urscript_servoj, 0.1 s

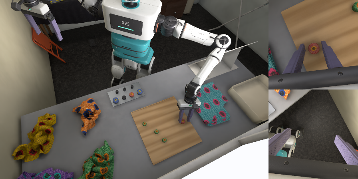R joints -12 131 32 96 -49 98 -155, 385 -356 424, 0 0 -100, 0 -100 0, 128. L joints 68 89 -95 106 -121 49 57, 426 528 45, 37 18 -91, 43 -90 0, 48. Torso joints 383. Base. Camera 858 283 954, -50 -14 -85, -34 94 5
servoj([-0.2167, 2.2814, 0.5562, 1.6807, -0.8470, 1.7083, -2.6971]) # right
rq_move(0) # right
servoj([1.1846, 1.5568, -1.6635, 1.8529, -2.1118, 0.8467, 0.9995]) # left
rq_move(160) # left
set_torso([0.383])
set_base([0.000, 0.000, 0.0000])

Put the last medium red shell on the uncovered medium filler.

servoj([-0.2157, 2.2805, 0.5558, 1.6816, -0.8473, 1.7084, -2.6969]) # right
servoj([1.1578, 1.5350, -1.6798, 1.8307, -2.1435, 0.8111, 1.0305]) # left
rq_move(170) # left
set_base([0.000, 0.000, 0.0001])
